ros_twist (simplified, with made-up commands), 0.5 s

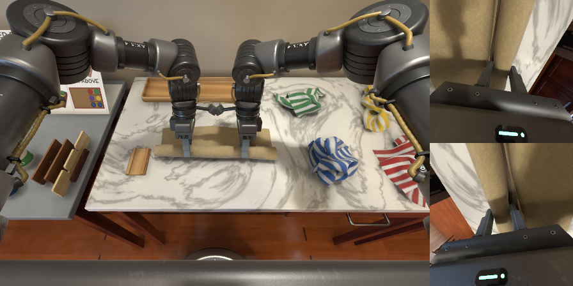R 479 -94 855, -37 0 -93, 93 -1 -37, 36. L 481 89 856, -37 0 -93, -93 1 37, 35. Base. Head 0 54. Camera 123 0 1392, 58 0 -81, 0 -100 0

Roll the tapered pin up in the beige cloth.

right_twist: {linear: {x: 0.008, y: 0.002, z: -0.011}, angular: {x: 0.01, y: 0.42, z: 0.00}}
right_gripper: {position: 0.030}
left_twist: {linear: {x: 0.007, y: 0.000, z: -0.011}, angular: {x: 0.00, y: 0.42, z: 0.00}}
left_gripper: {position: 0.029}
cmd_vel: {linear: {x: 0.000, y: 0.000}, angular: {z: 0.000}}
head: {pan: 0.00, tilt: 0.00}
